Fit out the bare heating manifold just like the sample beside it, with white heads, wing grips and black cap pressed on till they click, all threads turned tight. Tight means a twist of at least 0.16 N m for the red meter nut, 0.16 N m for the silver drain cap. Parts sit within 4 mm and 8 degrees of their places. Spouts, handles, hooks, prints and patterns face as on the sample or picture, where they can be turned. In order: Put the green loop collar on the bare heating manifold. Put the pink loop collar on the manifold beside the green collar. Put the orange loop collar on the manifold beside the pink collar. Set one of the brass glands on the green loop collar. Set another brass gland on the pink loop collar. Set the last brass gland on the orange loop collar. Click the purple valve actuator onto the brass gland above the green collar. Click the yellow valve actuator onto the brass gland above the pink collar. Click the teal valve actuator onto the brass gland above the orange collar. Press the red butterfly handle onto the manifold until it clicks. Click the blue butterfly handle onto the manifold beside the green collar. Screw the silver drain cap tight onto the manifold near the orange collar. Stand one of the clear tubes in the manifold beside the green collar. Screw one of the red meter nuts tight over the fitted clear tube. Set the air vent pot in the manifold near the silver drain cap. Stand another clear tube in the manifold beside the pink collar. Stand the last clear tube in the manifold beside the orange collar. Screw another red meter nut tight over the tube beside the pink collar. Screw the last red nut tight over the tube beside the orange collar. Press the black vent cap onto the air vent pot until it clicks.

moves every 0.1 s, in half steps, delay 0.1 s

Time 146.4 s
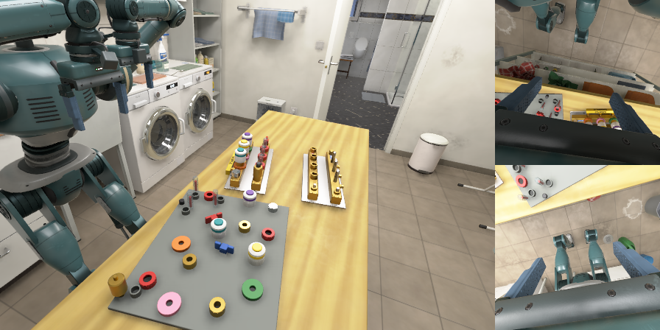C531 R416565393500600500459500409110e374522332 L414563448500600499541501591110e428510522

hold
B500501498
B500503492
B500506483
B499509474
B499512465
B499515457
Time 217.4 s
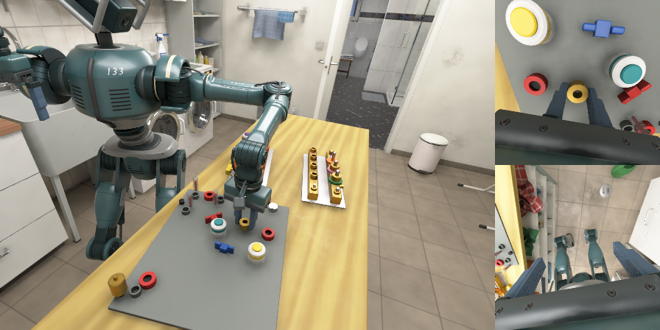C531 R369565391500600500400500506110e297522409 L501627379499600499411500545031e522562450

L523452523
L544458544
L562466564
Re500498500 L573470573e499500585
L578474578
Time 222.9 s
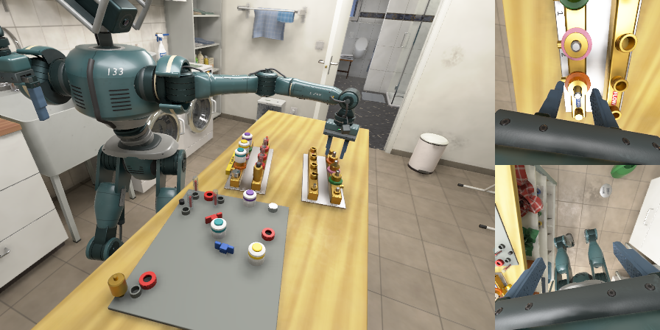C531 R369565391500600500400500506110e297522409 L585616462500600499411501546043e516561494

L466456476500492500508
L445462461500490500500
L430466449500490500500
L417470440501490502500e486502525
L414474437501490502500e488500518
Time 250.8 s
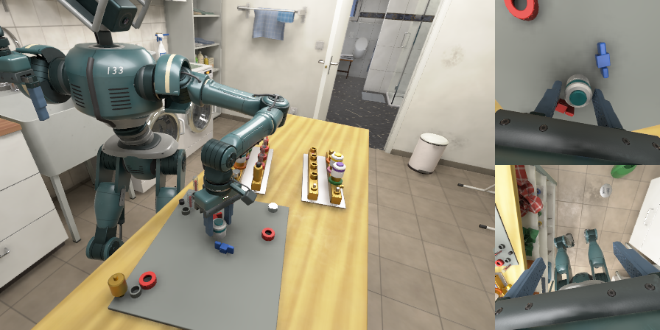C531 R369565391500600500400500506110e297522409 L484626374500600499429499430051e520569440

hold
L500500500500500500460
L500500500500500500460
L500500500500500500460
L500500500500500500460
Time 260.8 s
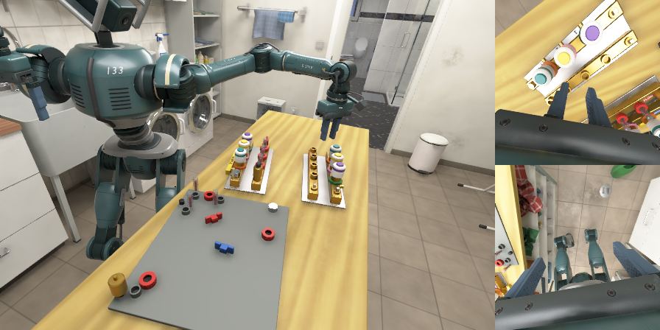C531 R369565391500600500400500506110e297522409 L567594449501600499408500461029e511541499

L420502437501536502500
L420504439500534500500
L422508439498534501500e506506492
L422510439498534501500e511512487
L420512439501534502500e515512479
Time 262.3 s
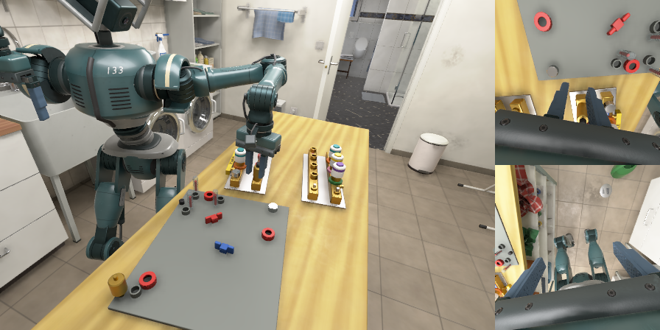C531 R369565391500600500400500506110e297522409 L505604402500600499415500552029e521548475

L421534448500534500500
L424538451500534500500
L429544454500534500500
L444546464500536500500
L462548475500534500500
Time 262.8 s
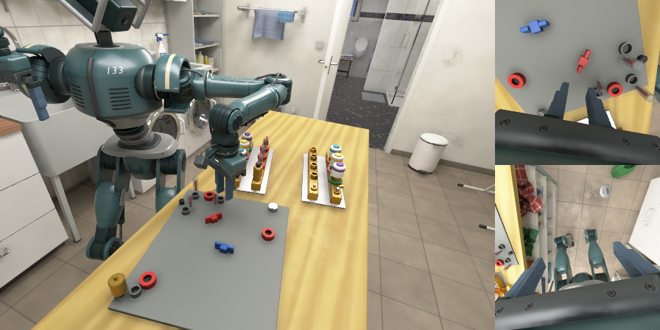C531 R369565391500600500400500506110e297522409 L485613389500600499436501576029e523559454

L482538486498524501500
L493526496498512501500
L500514500
hold
L500500500500500500500
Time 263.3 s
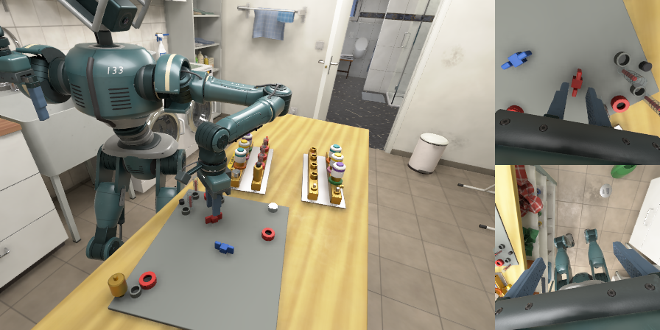C531 R369565391500600500400500506110e297522409 L480622385500600499451501587029e522563448

hold
L500500500
L502508499
L502518499
L500530500
L500538500
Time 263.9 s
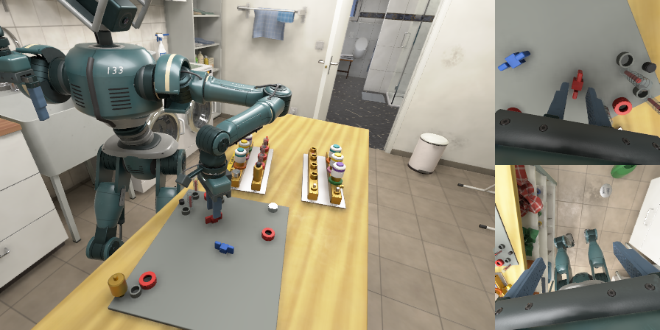C531 R369565391500600500400500506110e297522409 L480624385500600499451501587029e522564448

L500532500
L500522500
L500510500
hold
hold
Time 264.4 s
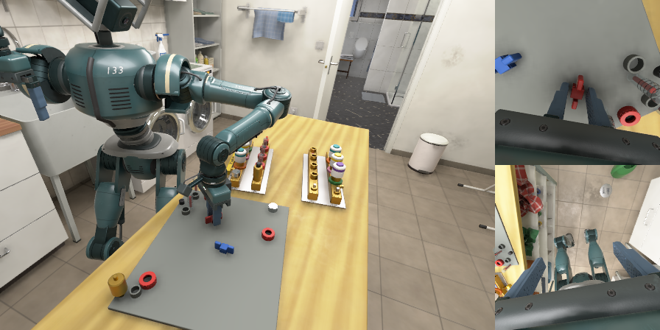C531 R369565391500600500400500506110e297522409 L480630385500600499451501587029e522565447

L500500500500500500471
hold
hold
hold
hold
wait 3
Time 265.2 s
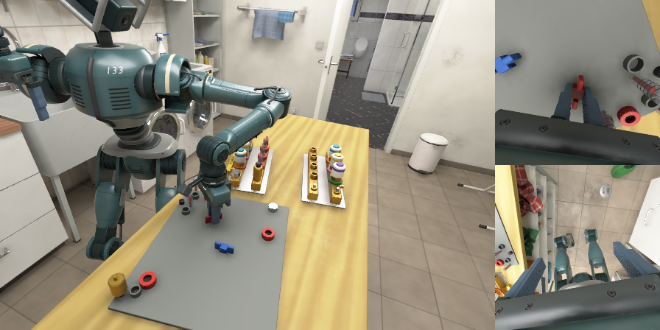C531 R369565391500600500400500506110e297522409 L480630385500600499451501587017e522565447

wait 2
L500486500
L500472500
L502456499500496500500
L509448504500494500500
L533448514500486500500
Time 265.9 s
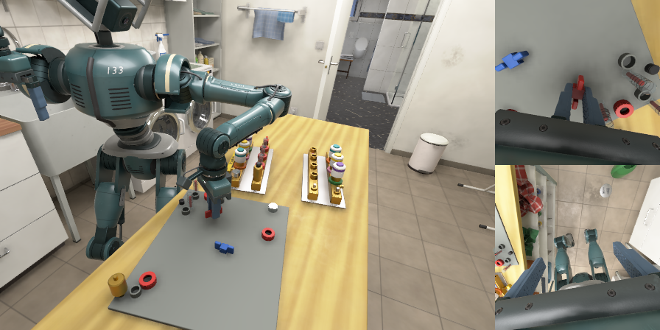C531 R369565391500600500400500506110e297522409 L480624385500600498449501586017e522564448

L561456524500478500500
L585466534500472500500
L597472541500472500500e502460580
L602480544502474499500e496462580
L604484543500474500500e491466571
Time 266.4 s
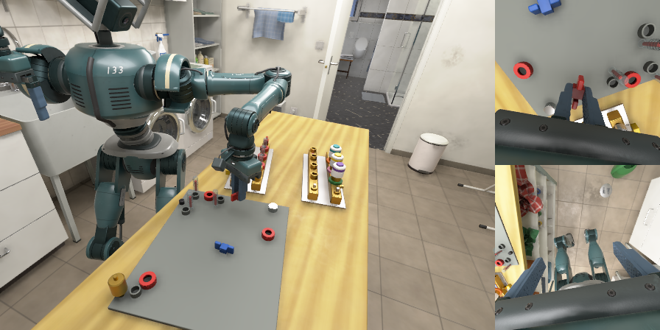C531 R369565391500600500400500506110e297522409 L499614393500600498432501574017e523554463

R500500500 L606488545502472499500
L604488543500472500500
L604492545500472500500
L604494543500474500500
L604496543502474499500
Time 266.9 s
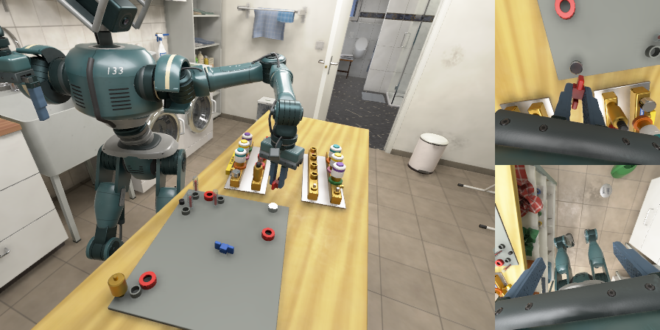C531 R369565391500600500400500506110e297522409 L526611405499600498416500555017e520546478

L604498543501472498500e495498518
L599502543499472498500
L590506539499474498500
L571512532500474500500
L552516523502474499500
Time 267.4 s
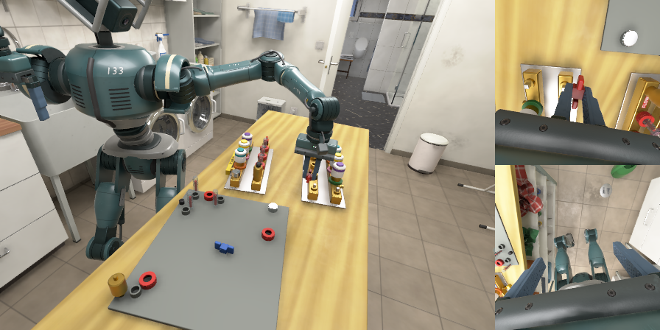C531 R369565391500600500400500506110e297522409 L551611416500600498406500533017e519545482

L528520511501482498500
L509520504499490498500
L500512500
hold
hold
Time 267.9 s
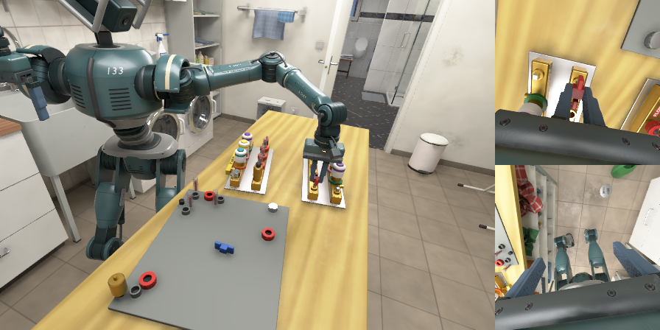C531 R369565391500600500400500506110e297522409 L556616418500600498402501521017e519545481

L500500500
L500504500
L500508500
L500510500
L500512500
L500512500
L500510500
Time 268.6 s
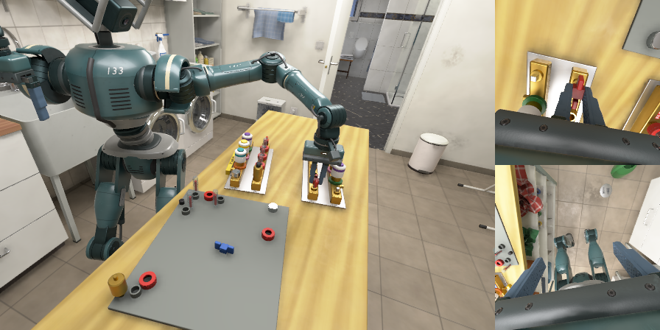C531 R369565391500600500400500506110e297522409 L556618418500600498402500521017e519545481

L500510500
L500512500
L500512500
L500510500
L500510500
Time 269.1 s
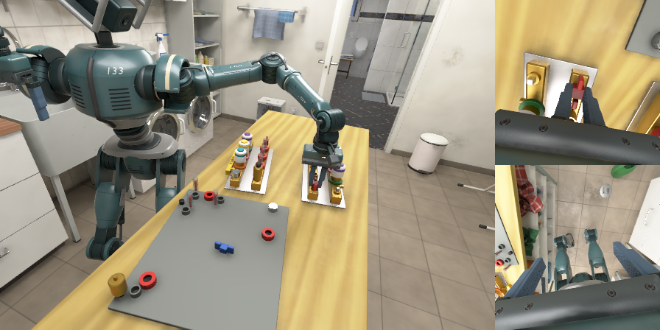C531 R369565391500600500400500506110e297522409 L557621418500600498402500521017e520546480

L500514500
L500520500
L500524500
L500528500
L500530500
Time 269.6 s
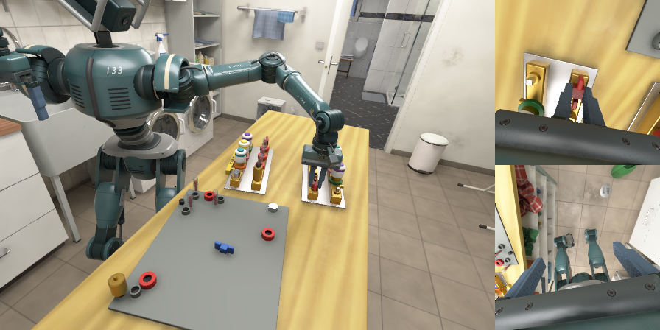C531 R368565392500600500400500506110e297522409 L556621418501600498402501521017e520546480

L500536500
L500540500
L502506499
hold
hold
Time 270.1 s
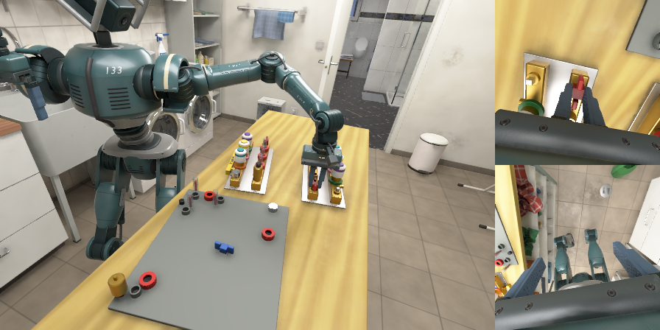C531 R368565392500600500400500506110e297522409 L556621418501600498402501521017e520546480

hold
hold
hold
L500502500
L500498500
hold
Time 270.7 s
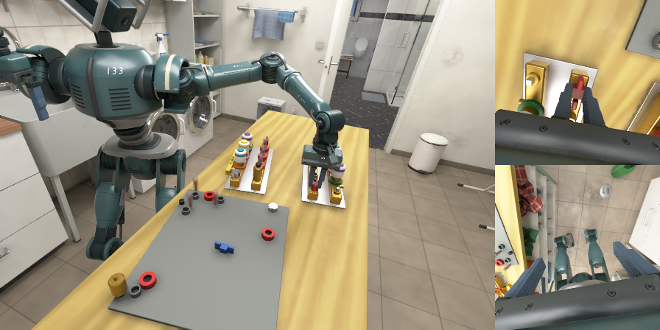C531 R369565391500600500400500506110e297522409 L556621418500600498402501521017e520546480

hold
hold
L500498500502500499512
hold
hold
hold
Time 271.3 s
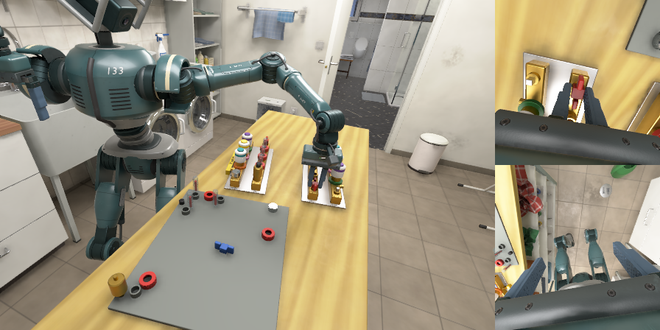C531 R369565391500600500400500506110e297522409 L556621418500600499402501521026e520545480

hold
hold
L500486500
L500472500
L500456500500498500500
L495446495500494500500
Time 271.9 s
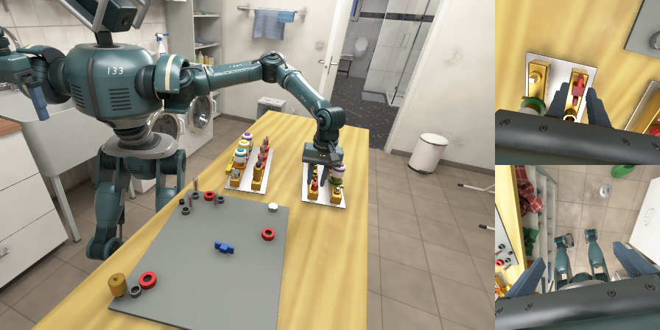C531 R369565391500600500400500506110e297522409 L556618418500600499402501521029e519545481

L478452481501482502500
L459466464501470502500
L442480450500464500500
L434488444500462500500
L432494442500462500500
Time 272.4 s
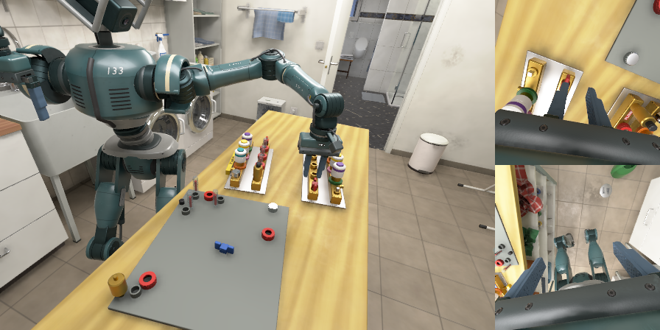C531 R369565391500600500400500506110e297522409 L549607411500600499400500503029e519543480

L431498439498460501500
L431502441500460500500
L429504441501462502500
L429506441501462502500
L429508441500462500500
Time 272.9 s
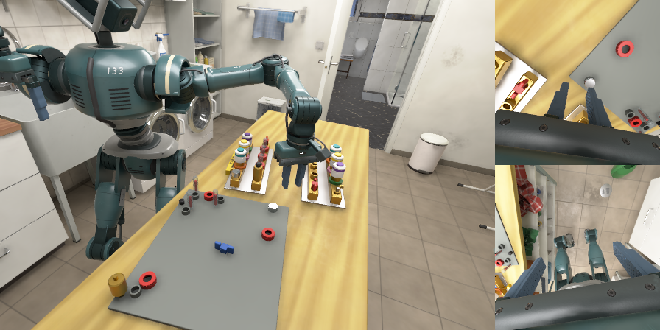C531 R369565391500600500400500506110e297522409 L531607396500600499405500468029e522547470

L431510439500462500500
L431510441498462501500
L429512441500460500500
L430514443500460500500
L431518441500462500500
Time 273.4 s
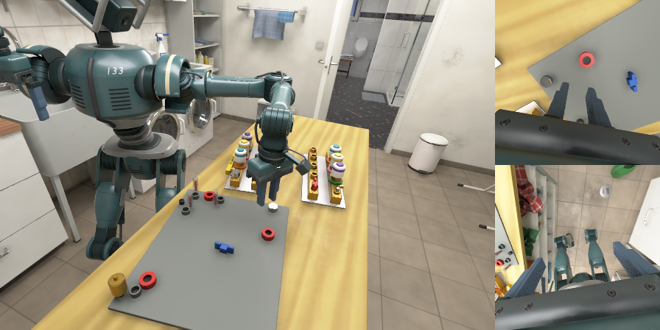C531 R369565391500600500400500506110e297522409 L512609380500600499422499438029e523558455

L432520442500462500500e484544430
L432522442500462500500
L435526446500462500500
L443534454500462500500
L456538463498464501500
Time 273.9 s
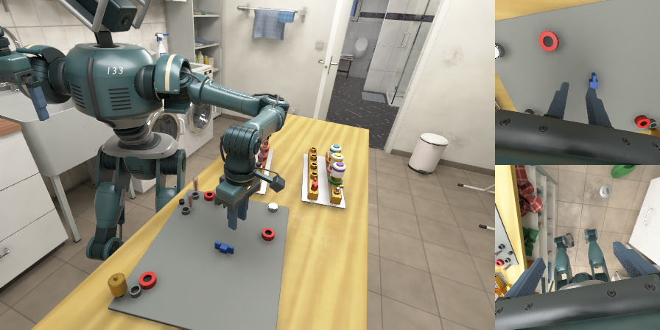C531 R369565391500600500400500506110e297522409 L495615365500600499447499415029e518570436

L475536478498472501500
L490528493500484500500
L500514500
hold
hold
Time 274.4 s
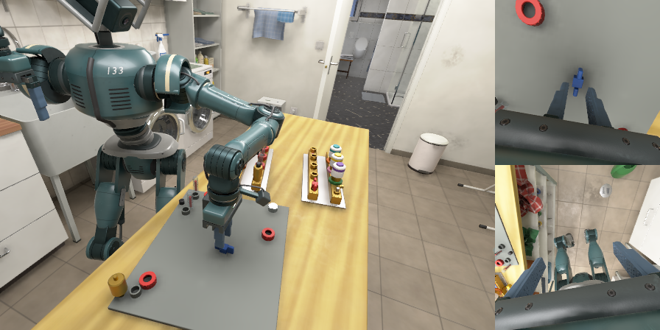C531 R369565391500600500400500506110e297522409 L489622360500600499466499406029e515575430

hold
L500508500500498500500
L502518499
L502530499500498500500
L502536499
L500532500
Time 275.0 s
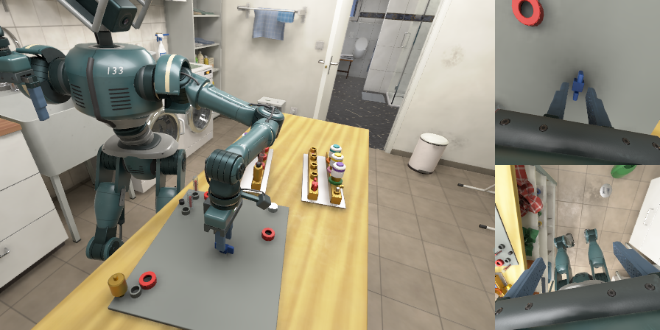C531 R369565391500600500400500506110e297522409 L489625360500600499467499406029e515576430

L500520500
hold
hold
L500500500500500500471
hold
